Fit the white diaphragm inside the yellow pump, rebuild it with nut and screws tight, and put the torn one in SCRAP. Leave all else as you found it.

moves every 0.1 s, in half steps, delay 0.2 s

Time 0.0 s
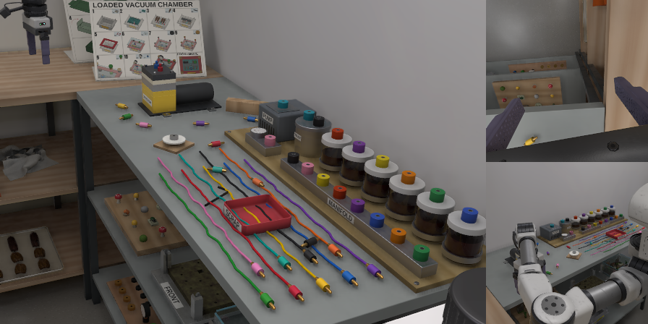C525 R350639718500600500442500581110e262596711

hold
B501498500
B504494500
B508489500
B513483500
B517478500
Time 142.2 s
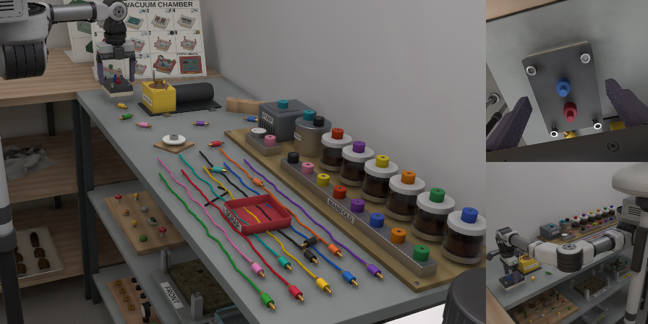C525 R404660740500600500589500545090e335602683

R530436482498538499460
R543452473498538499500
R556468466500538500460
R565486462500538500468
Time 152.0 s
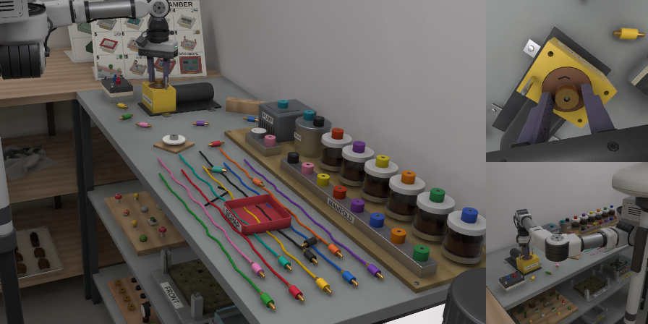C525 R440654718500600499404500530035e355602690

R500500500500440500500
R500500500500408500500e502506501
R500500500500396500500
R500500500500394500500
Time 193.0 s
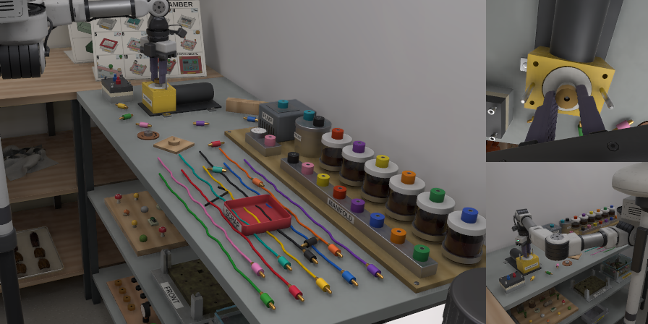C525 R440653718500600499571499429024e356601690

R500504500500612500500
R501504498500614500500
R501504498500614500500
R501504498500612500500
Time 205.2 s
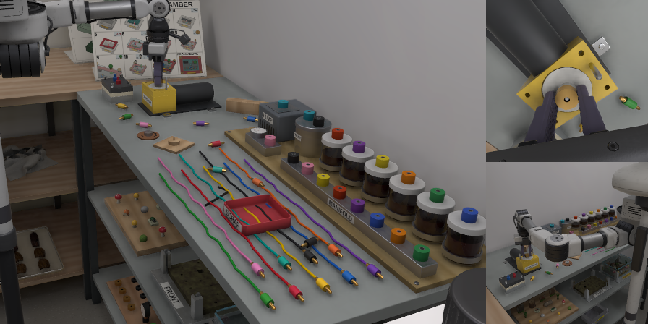C525 R440654718500600499492499400025e356602690

R501498498501610498500e502508501
R501498498501610498500
R501498498501610498500
R501498498500608500500
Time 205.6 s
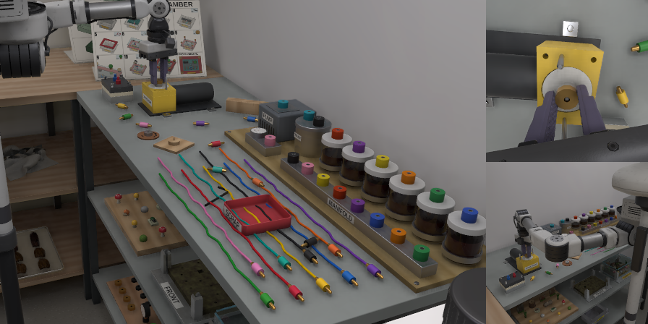C525 R440654718500600499422499437025e356603690

R501498498500608500500
R501498498500610500500
R501498498498606499510e500504500
R500498500498584499500
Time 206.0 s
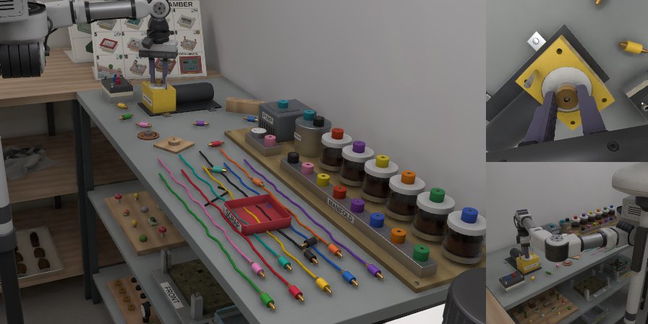C525 R440654718500600500403500524025e356603690

R500498500500556500500
R501498498500528500500
R501498498498510499500
hold
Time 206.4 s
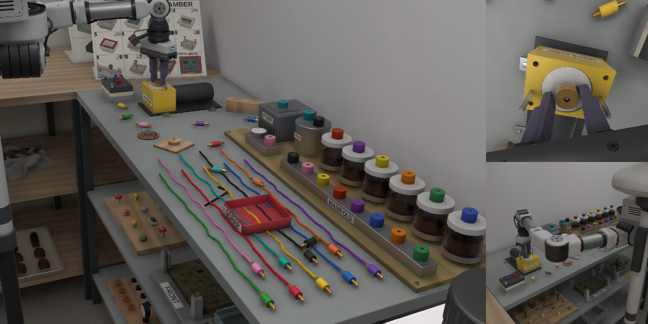C525 R440654718500600500423500563035e356603690

R497502501
hold
hold
hold
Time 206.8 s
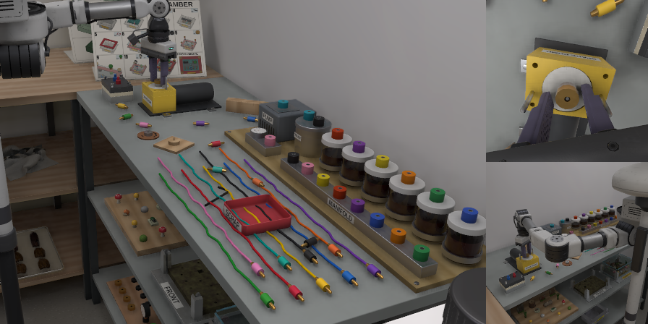C525 R440654718500600499424501565035e356603690

R500500500500468500500
R500500500500434500500
R500500500500410500500
R500500500500396500500e502506501
R500500500500390500500
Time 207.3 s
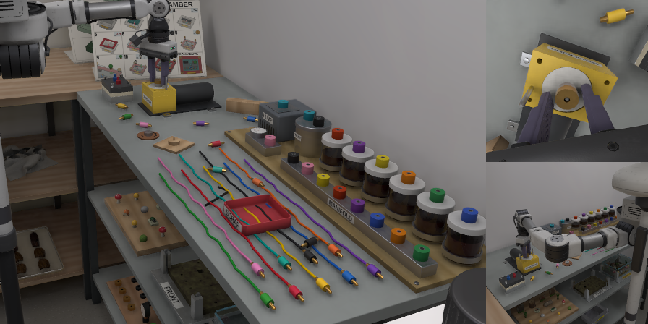C525 R440654718500600499411501545035e355603690

R500500500500390500500
R500500500500388500500
R500500500500388500500
R500500500500390500500
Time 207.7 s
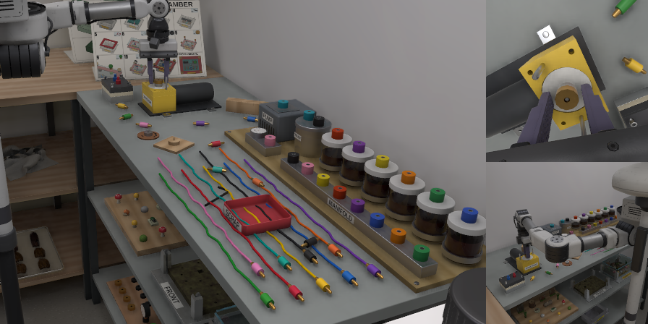C525 R440654718500600499405500467035e355603690

R500500500500390500500
R500500500500388500500
R500500500500388500500
R500498500500388500500
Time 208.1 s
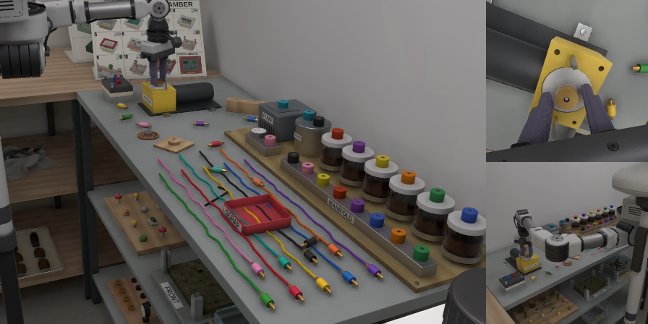C525 R440654718500600499471499404035e355602690

R500498500500388500500e500504500
R500500500500388500500
R502502501500390500500
R502500501500390500500
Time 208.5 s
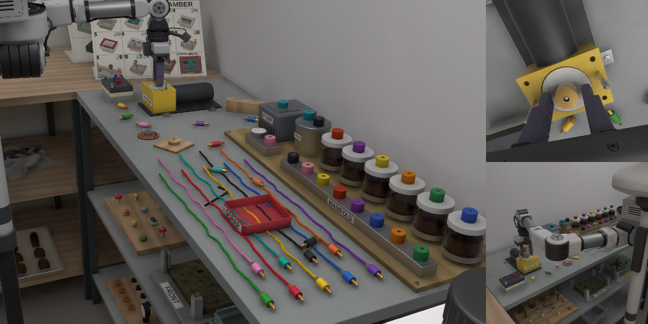C525 R440654718500600499542499409035e355602690

R500500500500388500500
R500500500500388500500
R500500500500388500500
R500500500500388500500
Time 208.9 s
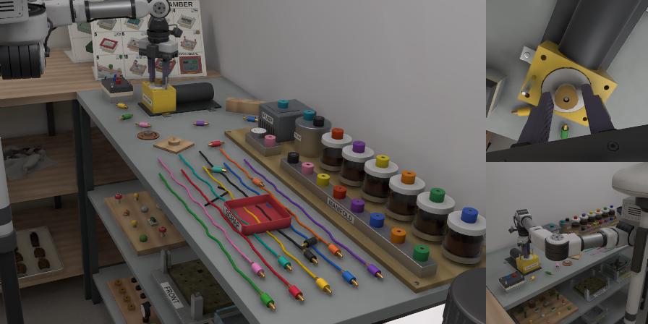C525 R440654718500600499596500471035e356601690

R498500499500390500500e502502501
R498500499500390500500
R500500500500388500500
R500500500500388500500
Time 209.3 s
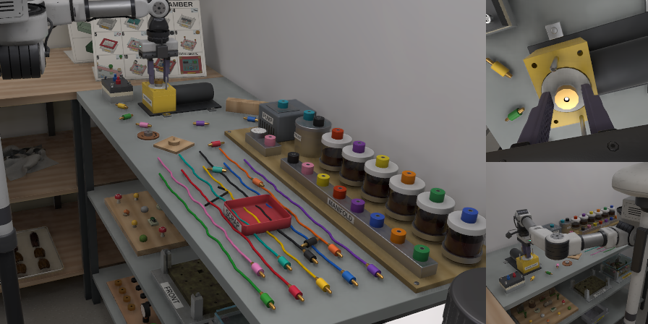C525 R440654718500600499586500551035e355601690

R500500500500394500465
R500500500500420500500
R500500500500454500500
R500500500500498500500
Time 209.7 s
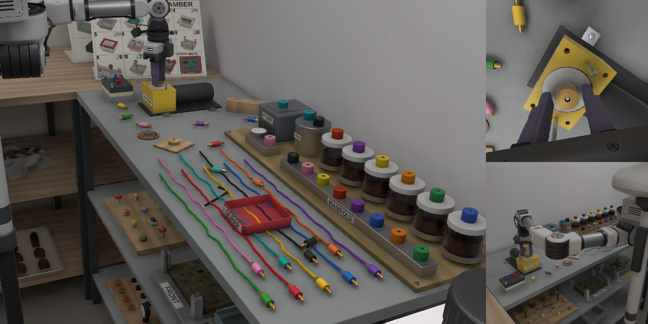C525 R440654718500600500521500598035e355600690

R500500500500538500500
R500500500500574500500
R500500500500600500500e502508501
R500500500500610500500
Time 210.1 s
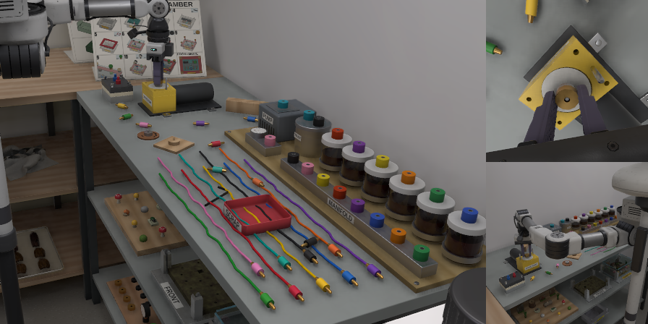C525 R440654718500600500515500599026e355599690

R500500500500610500500
R500500500500612500500
R500500500500612500500e502510501
R500500500500612500500
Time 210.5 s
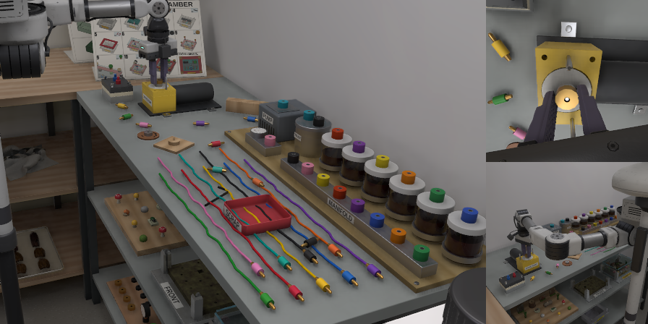C525 R440654718500600499580500560025e355600690

R500500500500612500500
R500500500500610500500
R500500500500610500500
R500500500502612501500
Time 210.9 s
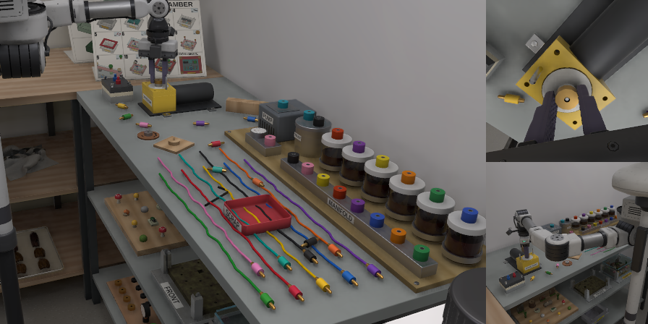C525 R440654718500600499598499480025e355602690

R500498500502612501500e500506500
R500498500500612500500
R500498500500612500500
R500498500500612500500
